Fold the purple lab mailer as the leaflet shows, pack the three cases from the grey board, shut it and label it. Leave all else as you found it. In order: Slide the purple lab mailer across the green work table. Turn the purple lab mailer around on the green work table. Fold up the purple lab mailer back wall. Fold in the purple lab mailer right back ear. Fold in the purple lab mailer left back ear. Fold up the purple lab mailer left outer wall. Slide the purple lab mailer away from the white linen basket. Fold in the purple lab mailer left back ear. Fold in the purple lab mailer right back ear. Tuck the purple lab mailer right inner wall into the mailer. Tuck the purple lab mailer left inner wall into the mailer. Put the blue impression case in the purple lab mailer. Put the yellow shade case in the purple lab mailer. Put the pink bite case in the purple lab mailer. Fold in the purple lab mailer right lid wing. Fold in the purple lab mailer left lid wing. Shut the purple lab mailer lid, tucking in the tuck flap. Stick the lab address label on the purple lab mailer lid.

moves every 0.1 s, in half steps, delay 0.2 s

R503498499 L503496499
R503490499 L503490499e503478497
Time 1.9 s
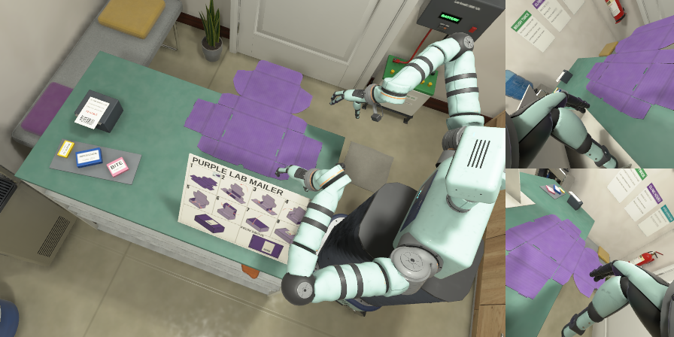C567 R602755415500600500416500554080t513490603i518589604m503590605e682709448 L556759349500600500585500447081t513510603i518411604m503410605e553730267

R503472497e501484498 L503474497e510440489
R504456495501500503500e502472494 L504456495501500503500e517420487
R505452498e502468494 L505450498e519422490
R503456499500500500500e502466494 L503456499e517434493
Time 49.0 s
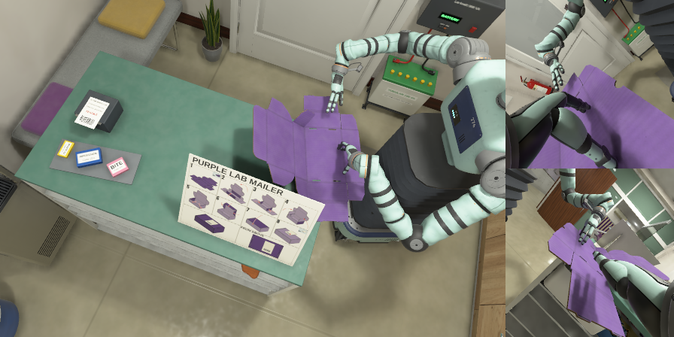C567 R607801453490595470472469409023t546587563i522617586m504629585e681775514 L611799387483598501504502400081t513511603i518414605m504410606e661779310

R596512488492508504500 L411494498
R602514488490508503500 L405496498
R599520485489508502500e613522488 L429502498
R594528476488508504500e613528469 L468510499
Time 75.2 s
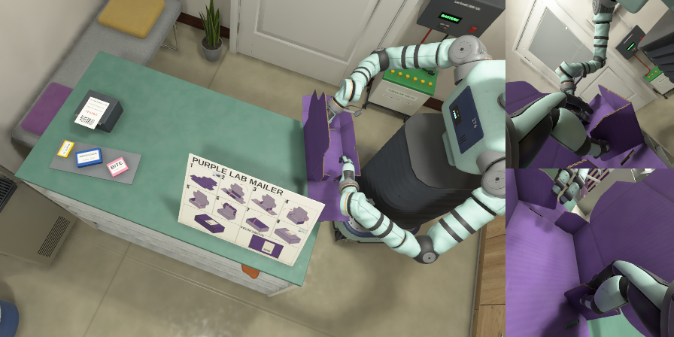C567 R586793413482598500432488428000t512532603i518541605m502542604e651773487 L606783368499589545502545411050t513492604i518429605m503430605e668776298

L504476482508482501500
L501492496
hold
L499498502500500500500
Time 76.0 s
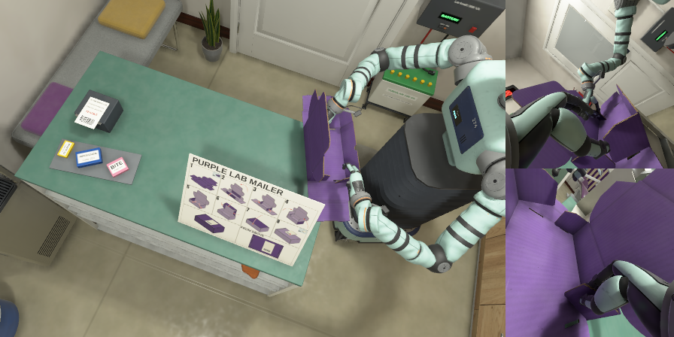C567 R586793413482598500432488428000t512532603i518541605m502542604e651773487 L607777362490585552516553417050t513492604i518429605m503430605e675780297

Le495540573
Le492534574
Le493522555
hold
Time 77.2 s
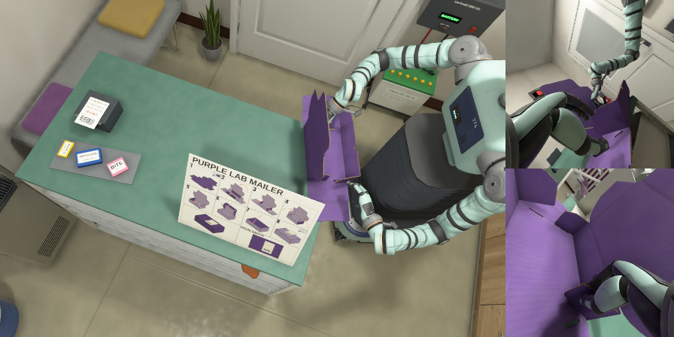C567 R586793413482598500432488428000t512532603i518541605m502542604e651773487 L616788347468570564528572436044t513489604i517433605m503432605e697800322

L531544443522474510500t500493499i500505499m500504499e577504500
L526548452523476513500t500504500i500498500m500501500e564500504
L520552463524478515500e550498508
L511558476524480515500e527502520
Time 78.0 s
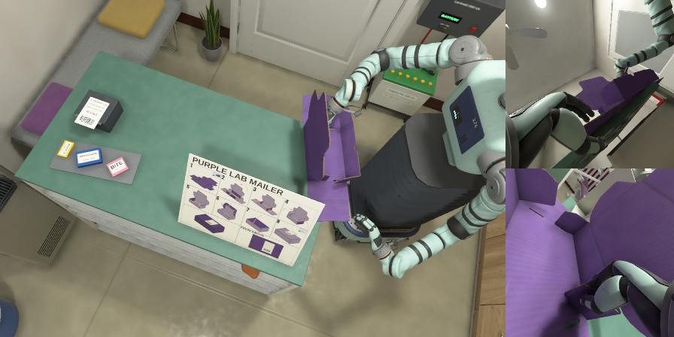C567 R586793413482598500432488428000t511532603i518541605m502542604e651773487 L622812331433531567522595478039t513486604i518435605m503434605e715802328

L463512504506494506500
L470494500498496499500
L479476499494498494500
L490464498493498491500
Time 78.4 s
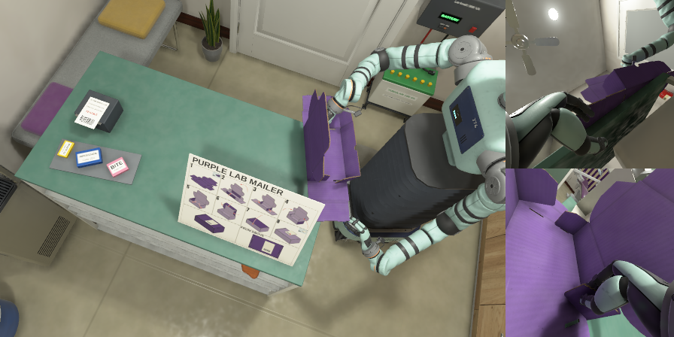C567 R586793413482598500432488428000t511532603i518541605m502542604e651773487 L615813331429527565520596482040t513487604i518435605m503434605e708803331

L496456499490500488500t500503500i500497500m500498500
L500452500485502484500m500497500e531496473
L499448502480502478500m500496500e534490453
L499448504477502477500t500503500i500497500m500495500e530486447
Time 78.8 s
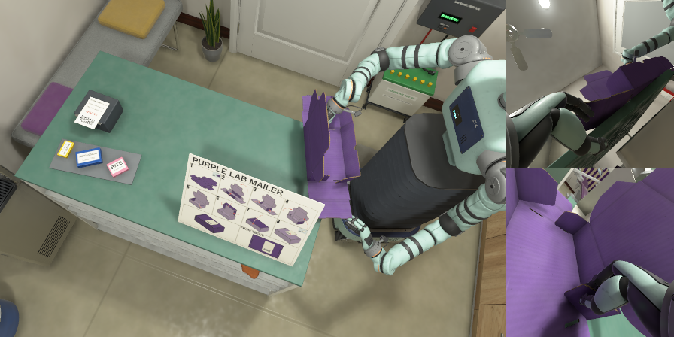C567 R586793413482598500432488428000t511532603i518541605m502542604e651773487 L615806331432538563528592474043t513488604i518433605m503433605e712802328

L500448506475502476500
L497448514475500474500t500505500i500495500m501493500
L493448519475500474500t500502500i500497500m501497500
L492448523475502474500t500506500i500492500m500496500
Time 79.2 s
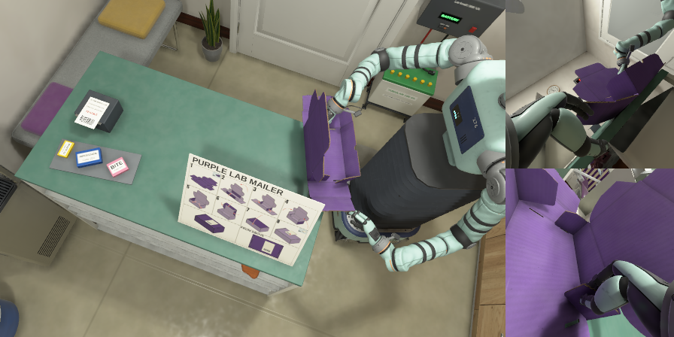C567 R586793413482598500432488428000t511532603i518541605m502542604e651773487 L615794332445565552547576456051t513492604i518430605m504427605e717798315

L493448525477500475500t500502500i500495500m499500500
L495452532482496481500t500507500i500489499m499495500e468476454
L498456540486494486500t500502500i500495500m500499500e466486475
L500460547488492487500t500507500i500490499m500494500e463490485
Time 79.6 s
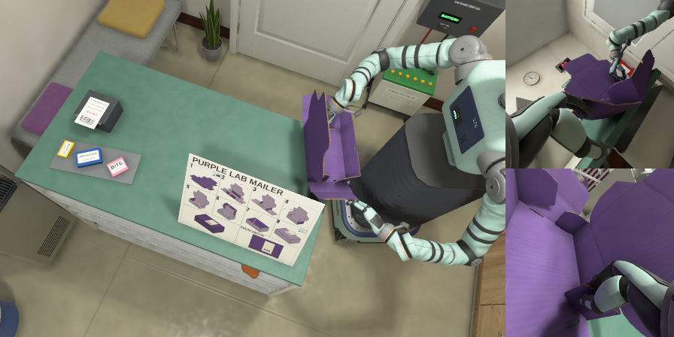C567 R586793413482598500432488428000t511532603i518541605m502542604e651773487 L614785337456580541559560446059t513496604i518424605m503425605e711792301

L501464549491492488500t500502500i500496500m500499500
L501470549493490489500t500507500i500491499m500493500
L501476551493488489500t500502500i501496499m500498500
L498482559493488491500t500507500i503487497m500493500
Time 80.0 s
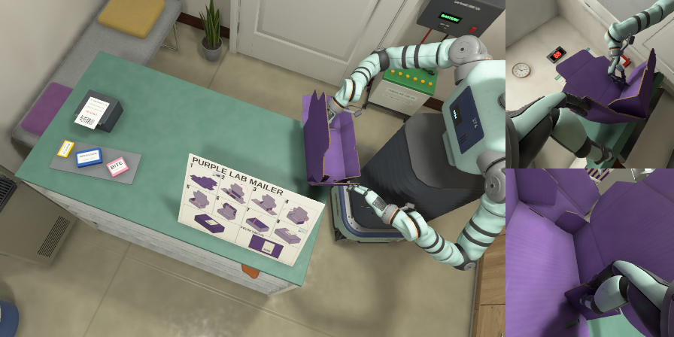C567 R586793413481598501432488428000t511532603i518540605m502542604e651773487 L614777348461587530569549447070t513502604i515420606m503419605e703790298

L496488564495488492500t500507499i503483494m500492500e452514538
L495492562498490493500t500507499i504481493
L494496557501496496500i504485493m502494499
L500506542510510502500i507487494m502496500
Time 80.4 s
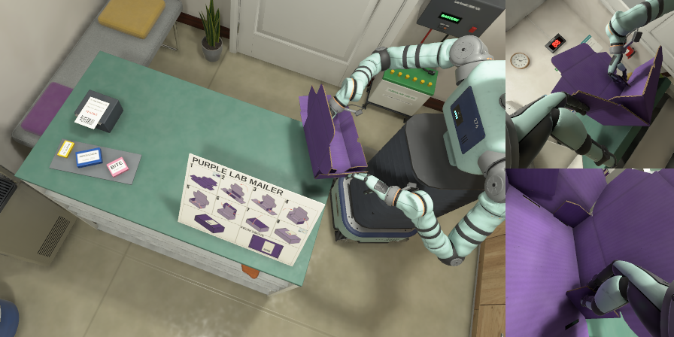C567 R586792414480598500432487428000t509531603i518540605m502541604e651773488 L615774357462589525576545453081t513509604i512413605m502413606e694793305

L503514527519522507500i508488494m503497499
L507518517524528509500i509489495
Rt510535482i498482489 L508516513526528511500i510489495m501500500
L507516511526528511500i510489494m500501500e536502494
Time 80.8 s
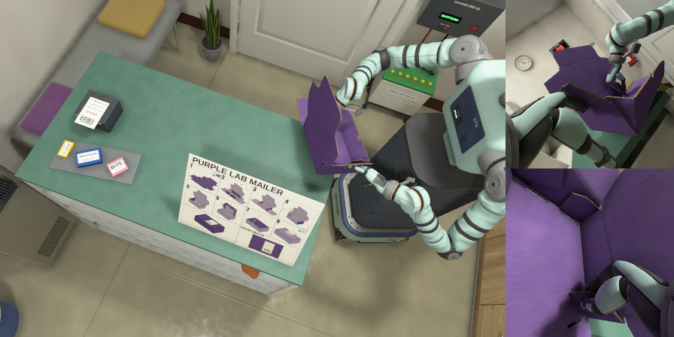C567 R586792414480598500432486428000t507528604i517536603m503538603e651773488 L616777364462583540569555452081t513511603i513411604m503409605e700795306

L506516513526528511500i510489494
L506516513526526511500i510489494
L506516513526526510500i510489494
L506516513526526510500e507508517
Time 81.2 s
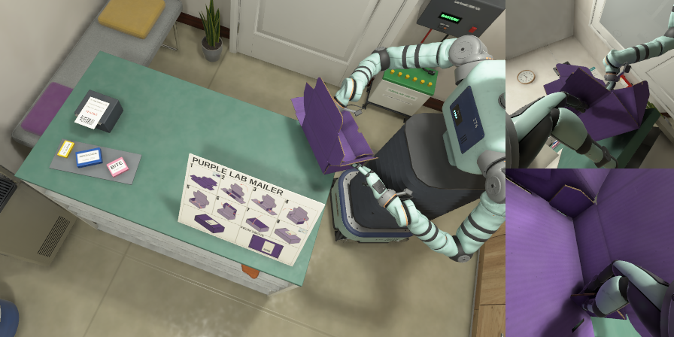C567 R586793414480598500433487427000t503529603i517535603m503540604e651773487 L619780366464570562554570453081t513511603i518411604m503410605e708795306

L504512512524520511500
R499520497 L500506511515500505500
L493500512504480499500
L491498514499470496500
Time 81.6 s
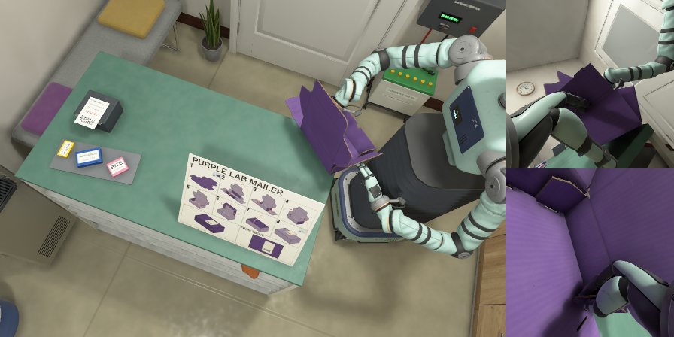C567 R586793414481598501433487427000t501530602i517534602m503540604e651773487 L620782369466556575545580461081t513511603i524411604m503410605e710797311

L486498516498466495500i500489494
L482500519496464494500i498489494e526518565
L482500519495464492500i497488494e523518572
L481498517493466489500i496489495e510514567
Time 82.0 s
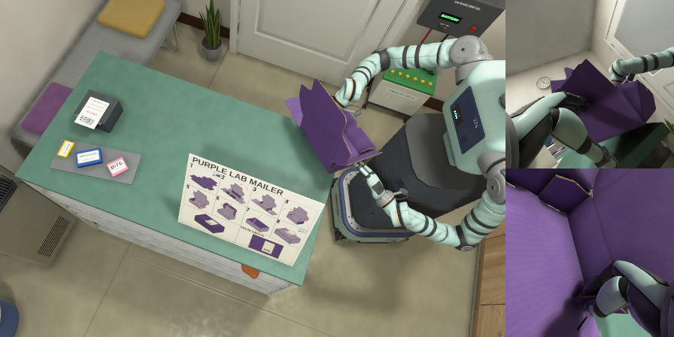C567 R585793414481598501432487428000t500530602i517534603m502541604e651773487 L619782370451558566555579472081t513511603i525410604m503410605e717800320

L477498517491472484500i497491495e493512566
L469498516488484474500i498494496e454510539
L460498515486496467500i501499499e418504498
L462500512487502470500i504505503e413496471
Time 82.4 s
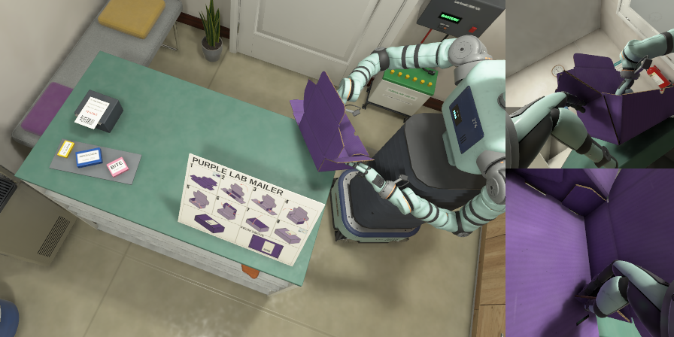C567 R585794415481598500432487428000t500530602i517537603m502541604e651773488 L614781372446565553568571481081t513511603i512399598m503410605e716802331

L469502508489504477500i506507504e424490462
L484504509490506486500i507509505e450492473
L494504511i508511505m503499500
Li509515507m503500501
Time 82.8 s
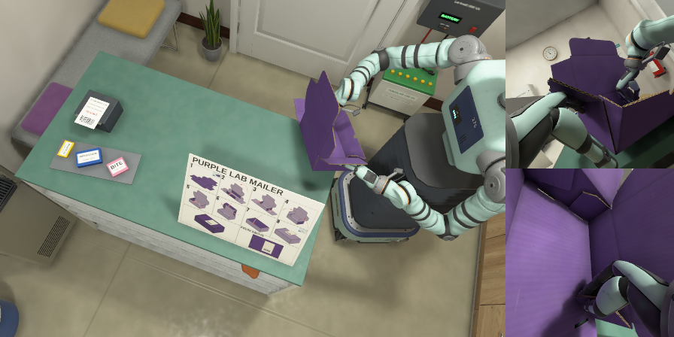C567 R585794415482598501431488428000t500529603i517537603m502540604e651773488 L609780372456575549577560479081t513511603i511400598m501410605e703801325

L498506512496506494500i510518508m504499501
Li510521508
Li510523508
Li509518505m501500499
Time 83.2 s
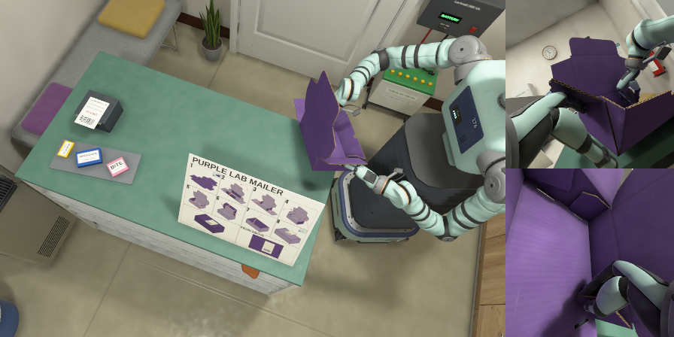C567 R585794415482598501431488428000t501529603i517537604m503539603e651773487 L609780372456575550578560479081t513511603i513408602m503410606e703801325

L495508513i509513503m499500499
hold
Li509506501
L488510517493508489500
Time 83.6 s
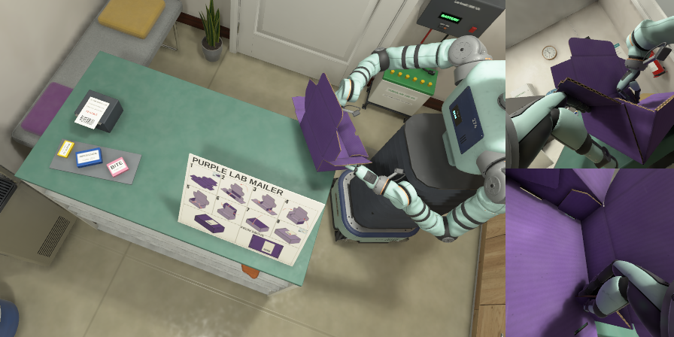C567 R585794415482598501431488428000t501529603i517537603m503539603e651773487 L609780371456575550577560479081t513511603i516421607m503410605e703801324

L481510518490510481500i508503500
L480514520482510474500i508501500
L486518522475512468500i507497499
L489518524474514465500i506493500
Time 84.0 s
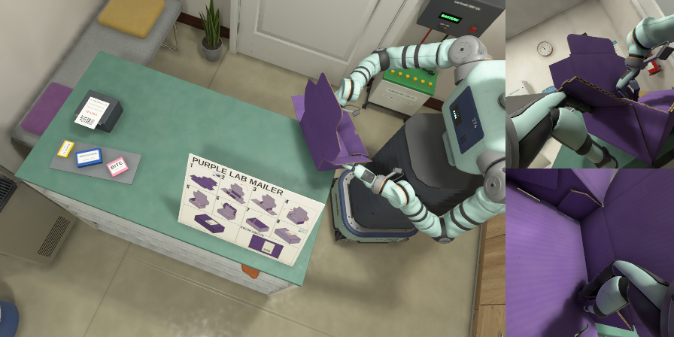C567 R585795415482598501431488428000t501528603i517536603m503538603e652774488 L607781372464581547582551474078t513511603i519430607m503410605e696800322

Rt510529485i499495496m504482489 L491516518474512467500i504492499
Rt509525486i500497498m503488494 L495512509474506472500i500491498
L501508504473502473500i497489498
Rm502488493 L502508505473498473500i495489498
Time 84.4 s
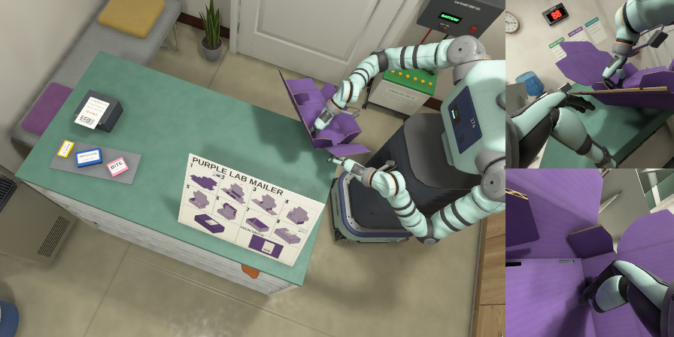C567 R585796414483599500432488428000t508540601i516526597m502542605e651774487 L605785375488594533589525462081t513511603i524422607m503410605e680795320

Rt508524485i499494495 L501510504473496475500i494493498e446474514
Ri499493495 L499512502474494478500
Rt507522486i499495496m501487493 L500512500476490479500
Rt506515491i500501500m500490495 L501512496478488479500
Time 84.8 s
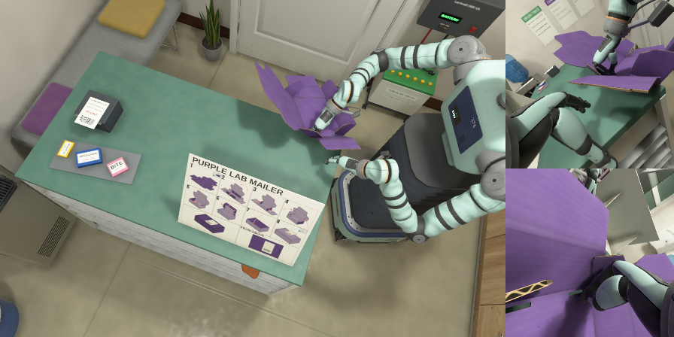C567 R585796414483599500432488427000t509541601i516527598m504544606e651774487 L605788375506599514593500462081t513511603i518413605m503410605e668789321

Rt505508496i501505503m499492497 L501510496479486482500
Rt504500500i502510505m500495498 L502508494483484483500
Rt503494502i503512506m500498499 L503506492486482486500
Rt502494502 L503506492490484488500
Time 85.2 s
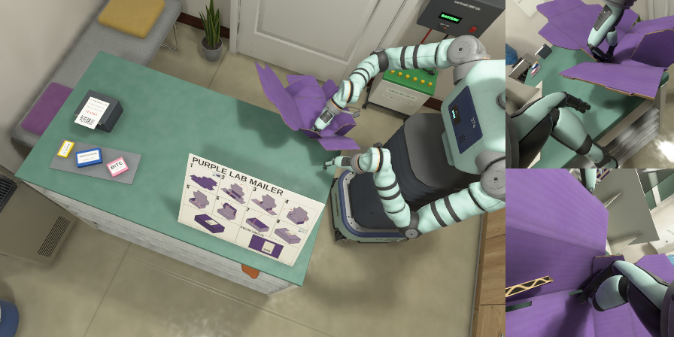C567 R585796414483599500432488427000t509541601i517531600m502544606e651774487 L606791374522598499595479476081t513511603i518414605m503410605e661785324

L503504492493486491500e484486496
Ri503508504 L509500493496494501500e495490479
L516498491500506513500e514504473
Rt501496501 L520498492504512518500e530514477
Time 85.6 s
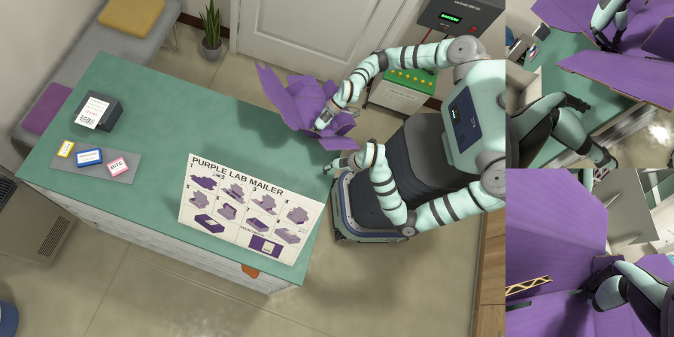C567 R585796414483599500432488427000t509539601i518536603m502544606e651774487 L606792372525597496595474485081t513511603i518414605m503410605e659782322

L518498492505516517500e533516480
L510498491504522512500
L500500487504530508500
L495502485504536506500
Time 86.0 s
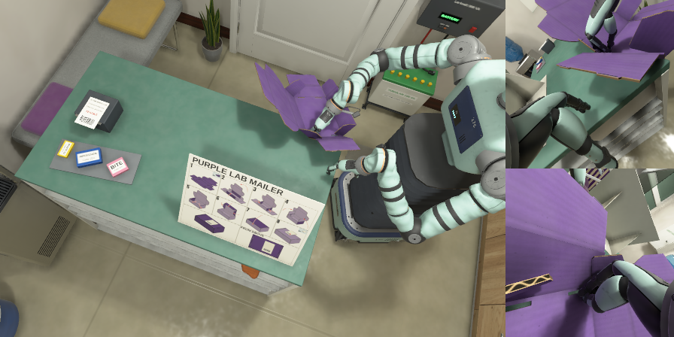C567 R586796414483599500432488427000t510538601i520539605m502543606e652774487 L609792370513599496595487472081t513511603i518414605m503410605e665785317

L495502483504536506500
Ri500501500 L497500484504536508500
Rm501498499 L497500484504534506500t500498500i500498499m500502500
L496500488502532505500
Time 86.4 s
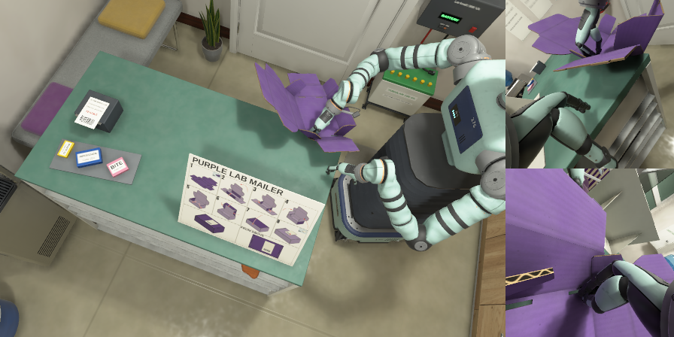C567 R585796413483599500432488427000t510537602i520540605m502543606e652774487 L608793367507600496584492446081t513511603i517414605m503410605e669785311

L492500493503530503500t500496501i500499500m500502500e499500496
Rt500499501 L491500497504530501500i500499500m500503500e496500501
L489500496503528503500t500495501e494496500
L489498496501526503500i500503500m500505501e491492501
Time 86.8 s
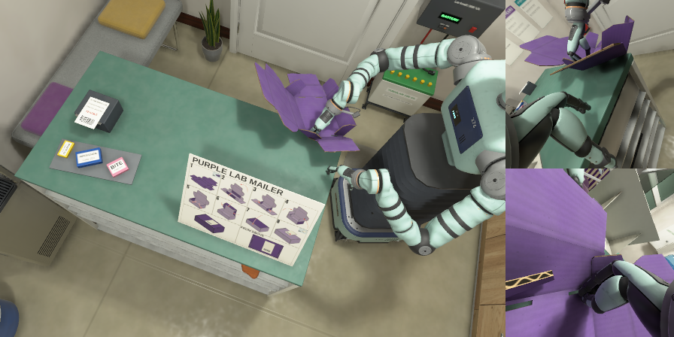C567 R585796413483599500432488427000t510537602i520540605m503543606e651774487 L605794365503600498566496425081t513507604i517415606m503413605e669784309

Ri500499500 L491498497502526501500t500496500i500503500m500506500
L491500497504528501500t500497500i500503500
L491500497503528503500t500496500i500503500m500505500
Ri499500500 L491498497501526503500t500496500i500504500m500504500
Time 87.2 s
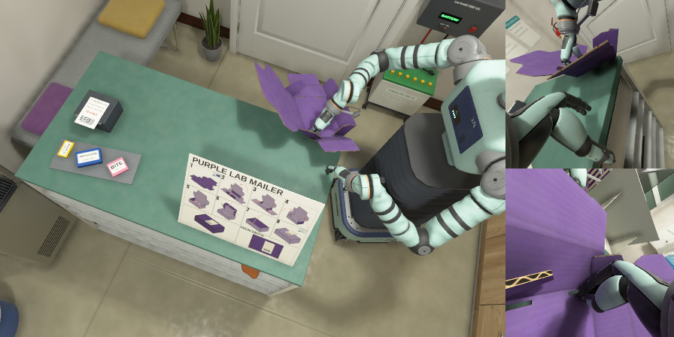C567 R585796413483599500432488427000t510537602i520540605m503543606e652774487 L602794364501600499549499413071t513502604i517418606m503419605e667782309

L490498498502524501500t500495500m500505500
Ri499500500 L492498499502522501500t500495500i500503499m500505500
L493498502500520500500t500495500i500503499m500505500
L495498502500518500500t500496500i500504500m500504500
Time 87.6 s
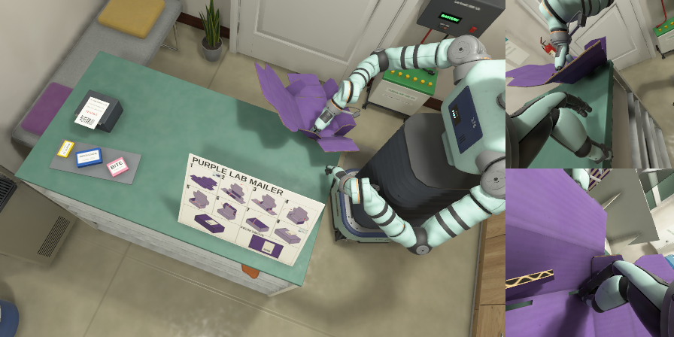C567 R585796413483599500432488427000t510537602i519540605m503543606e652774487 L600795363500600501534500406062t513498604i517422606m503424605e664780309

L494498504499516502500i500502500m500501500
L494498504499516502500t500487500i500509501m500504500
L497498503500518500500t500496500i500504500e484494514
L497496503500518500500t500496500i500505500m500505500
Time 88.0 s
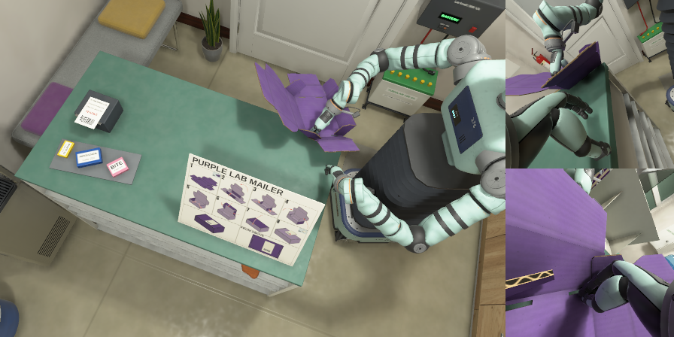C567 R585796413483599500432488427000t510537602i519540605m503543606e652774487 L599795364500600500521500402053t513492604i517427605m503427605e660778310

L494498504500518500500t500498500i500504500m500505500
Ri500499499 L494498504500516500500t500497500i500505500m500505500
L497496503500514500500t500496500i501505500m500505500
L499496502500510500500t500496500i501505500m500505500
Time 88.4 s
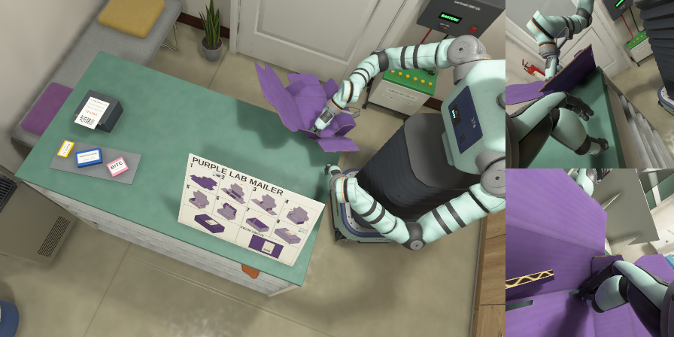C567 R585796413483599500432488427000t510537602i519540605m503543606e651774487 L597795365501600500506500400040t513486604i517434606m503434605e657776312

L501496503t500496500i500506500m500505500
L501496503t500496500i500506500m500505500
L501494503t500496500i500506500m500505500
Lt500496500i500505500m500505500
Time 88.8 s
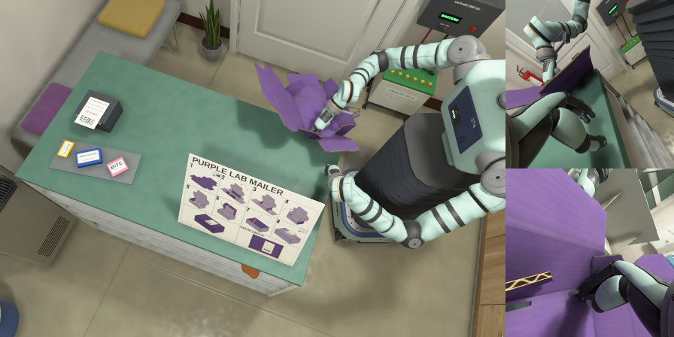C567 R585796413483599500432488427000t510537602i519540604m503543606e651774487 L597795365501600500503500400030t513483605i518440606m503439605e656775313

L502496501t500496500i500505500m500505500
L502494501t500496500i500504500m500505500
L503494503t500495500i500505500m500505500
Lt500495500i500504500m500505500
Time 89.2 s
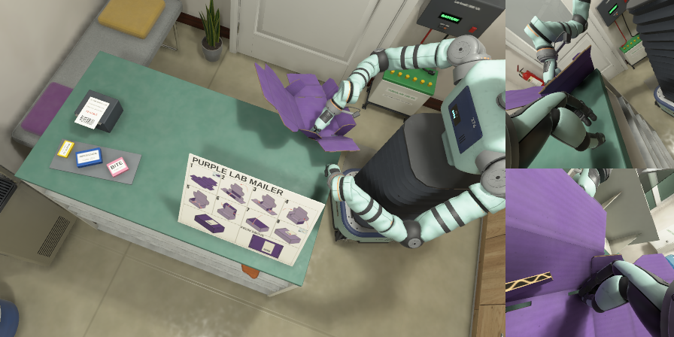C567 R585796413483599500432488427000t510537602i519540604m503543606e651774487 L596794366501600500503500400019t513478605i518447606m503446605e656775313

L502496501t500495500
L502496501t500495500i500503500m500504500
L502496501t500495500i500506500m500505500
Lt500495500i500506500m500505500
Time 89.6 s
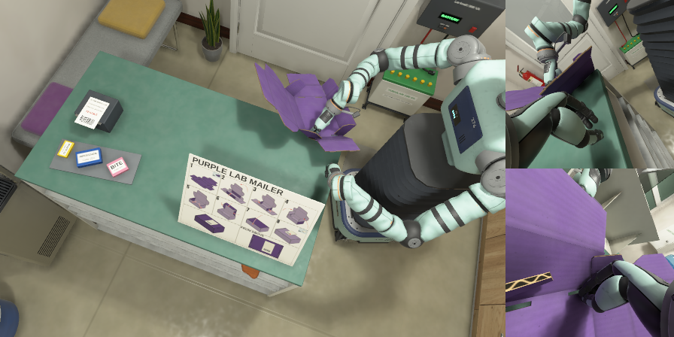C567 R585796413483599500432488427000t510537602i519540604m503543606e651774487 L597794366501600500503500400010t513473605i518450606m503450605e655775313

Lt499495500i500507500m500505500
Lt499495500m500505500
Lt500495500
Lt501494498i499505498m500503499
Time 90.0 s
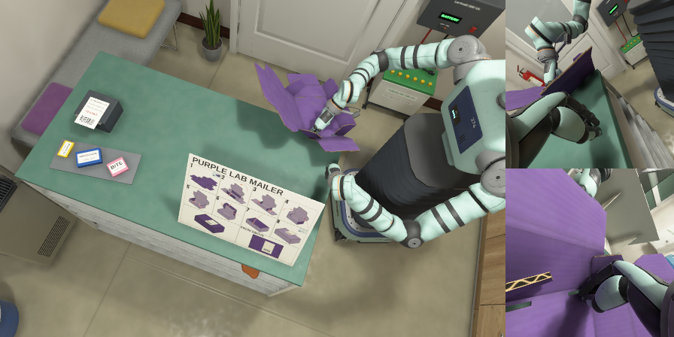C567 R585796413483599500432488427000t510537602i519540604m503543606e651774487 L597794366501600500503500400000t513467605i518457606m503456606e655775313

Lt502482492i498513494m500506496
Ri499499500 Lt503477489i498516493m501508496
Lt502483493i498512495m501505497
Lt502494498i498505498m500502500
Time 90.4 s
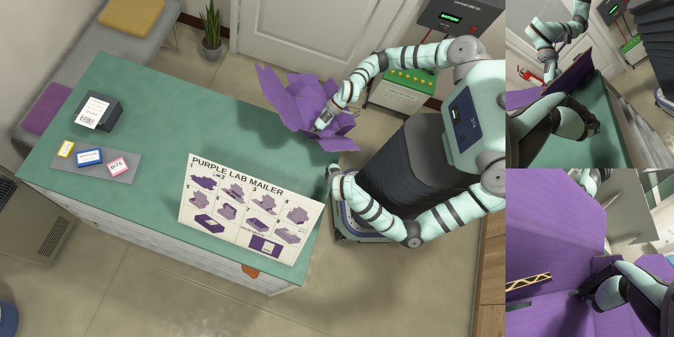C567 R585796413483599500432488427000t510537602i519540604m503543606e651774487 L597794366501600500503500400000t512462603i519459605m503460604e655775313

Lt500502500i499500500m499499500
L504496499i498498500
Li499500500m500499500
Lt500498499i499502499m500501500
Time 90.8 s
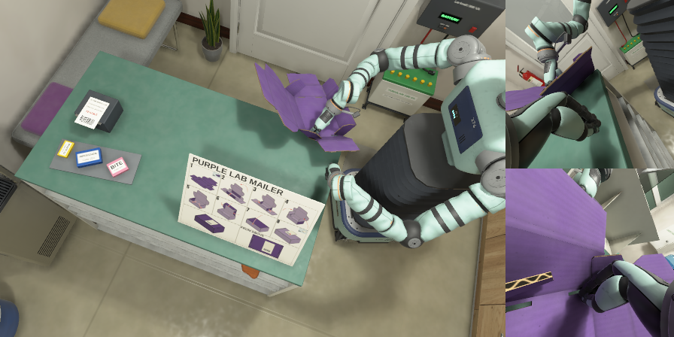C567 R585796413483599500432488427000t510537602i518540605m503543606e651774487 L597794366501600500503500400000t512464604i519458605m503459605e655775313

hold
Lm500501500
R502498501 L501492496499500502500
R502504501 L499482485498502506500t500501500i500499500m500497500
R502508501 L499472474498502510500t500505501i501495501m500494501
R502508501 L500468470498502510500t500509501i501491501m500490501
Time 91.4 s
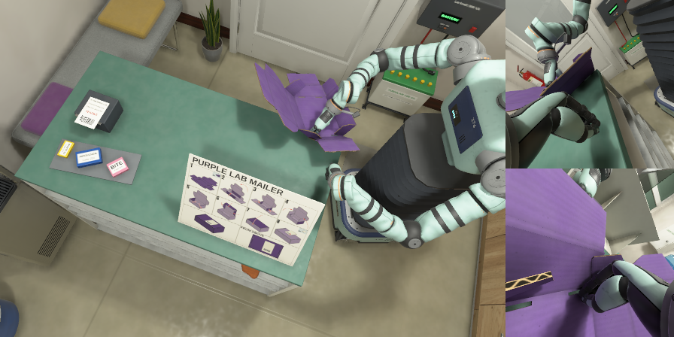C567 R585796413483599500432488427000t510537602i518540605m503543606e652774487 L596792364499600500502500400000t511464603i518458605m503459605e656774311

R502508501 L498470470498502510500t500506500i501494500m500494500
R502508501 L498470471498502510500t501508500i499492500m500493500
R502508501 L498470471498500510500t501503500i499497500m500497500e500494487
R502508501 L498470471498500510500t501506501i499494500m500494500
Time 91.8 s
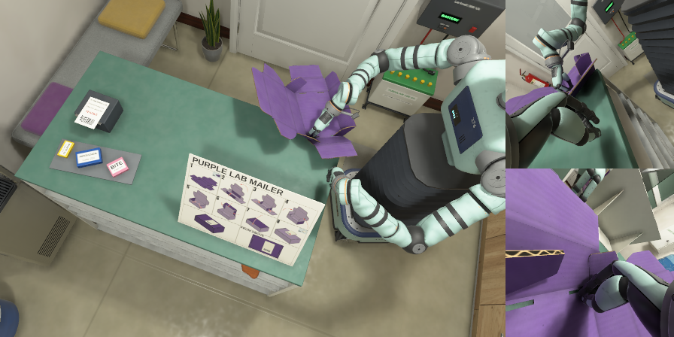C567 R585799413483599500432488427000t510537602i518540605m503543606e652775487 L596787358491600499501499400007t511471604i519451606m503451605e656771306

R502508501 L500476477499502508500
L500486489
hold
Rt500499501
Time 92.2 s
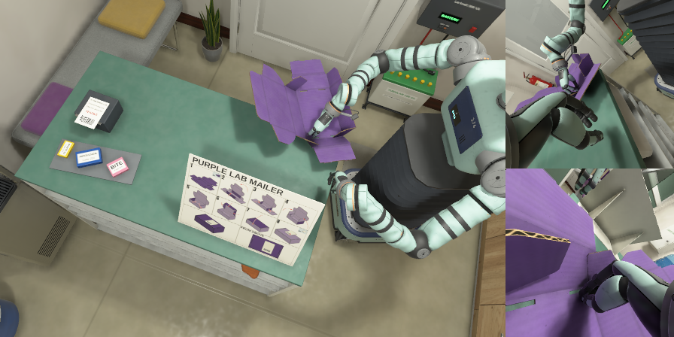C567 R585799413483598500432488427000t510536602i518540604m503543606e653775486 L595781353485599498500498400019t512476605i518445606m503445605e657770303

Ri501500500
Rt500499500 L502496501
Rt501503499i500497499m500497499
R503508491t503516492i498489494m501492496 L503488491498502510500t500503500i499497500m500497500
R504508476t505527484i497482489m501488493 L506480479496504522500t500501500i499500500m500499500
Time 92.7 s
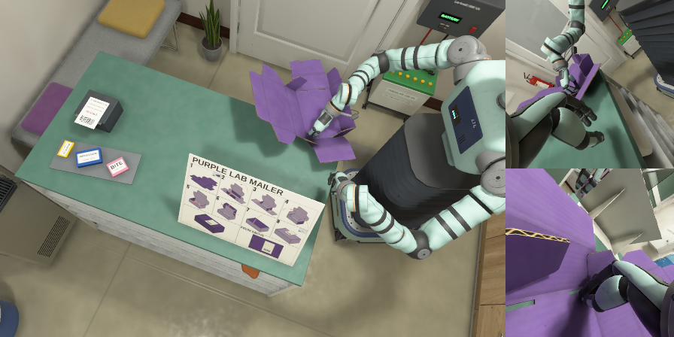C567 R585799413483598500432488428000t510536603i519539604m503543606e653775486 L595781353485599498500498400020t512477605i518444606m503444605e657770303

R506506477t506528483i498482489m501489493 L505482481498502518500t500503500i500498500m500497500
Rt506526484
hold
Rt506525485
